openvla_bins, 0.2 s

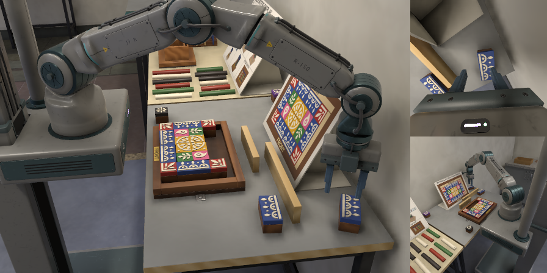R 299 114 881, 2 86 52, 94 16 -30, 53. Base. Camera 640, -3 -86 -52

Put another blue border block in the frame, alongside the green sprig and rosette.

138 132 124 129 121 124 122 128 128 128
